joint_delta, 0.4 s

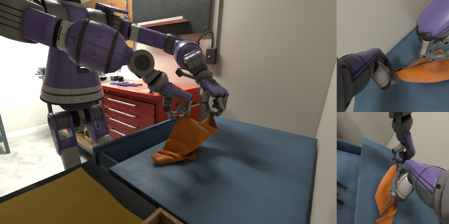R joints 88 17 -103 73 83 -28 1, 532 70 962, 7 9 -99, 53 84 11, 0, tips 16 40 106, 19 52 108, 7 45 63, -11 43 56. L joints 80 43 -90 80 50 -38 42, 596 184 963, 11 -2 -99, -96 24 -11, 0, tips 17 -39 107, 19 -51 107, 7 -45 63, -10 -43 56. Torso joints 533. Base. Camera 865 -380 1156, -62 73 -28, 76 65 1

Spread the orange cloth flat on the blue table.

R526528498549408497641500t504515490i503486491m500499501r500500500 L511511514528492486510500t503484490i503513491m500500500r500500500 B500500500
